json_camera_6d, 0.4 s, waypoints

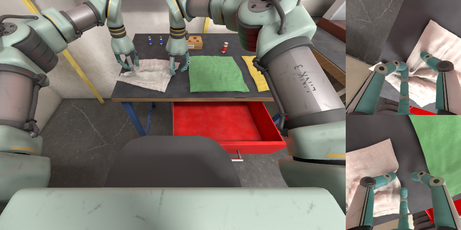R 18 -226 589, 0 56 83, 50 72 -48, 38, tips 0 -27 147, 23 13 147, -23 14 147. L -212 -232 595, 0 56 83, 50 -72 48, 25, tips 0 51 151, 4 1 141, -7 0 142. Base. Head 0 55. Camera 1188, 0 -56 -83
{"right": {"position": [0.018, -0.226, 0.589], "rotation": [0.867, -0.414, 0.277, 0.498, 0.720, -0.484], "gripper": 0.038, "thumb": [0.000, -0.027, 0.147], "index": [0.023, 0.013, 0.147], "middle": [-0.023, 0.014, 0.147]}, "left": {"position": [-0.212, -0.232, 0.595], "rotation": [-0.867, -0.413, 0.279, 0.498, -0.719, 0.484], "gripper": 0.025, "thumb": [0.000, 0.051, 0.151], "index": [0.004, 0.001, 0.141], "middle": [-0.007, 0.000, 0.142]}, "base": [0.000, 0.000, 0.000], "head": [-0.002, 0.961]}

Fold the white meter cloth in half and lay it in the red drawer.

{"right": {"position": [0.018, -0.251, 0.552], "rotation": [0.868, -0.414, 0.276, 0.497, 0.720, -0.484], "gripper": 0.040, "thumb": [0.000, -0.028, 0.147], "index": [0.024, 0.014, 0.147], "middle": [-0.024, 0.014, 0.147]}, "left": {"position": [-0.212, -0.258, 0.557], "rotation": [-0.867, -0.412, 0.279, 0.498, -0.719, 0.485], "gripper": 0.041, "thumb": [0.000, 0.028, 0.146], "index": [0.024, -0.014, 0.147], "middle": [-0.024, -0.014, 0.147]}, "base": [0.000, 0.000, 0.000], "head": [-0.001, 0.961]}
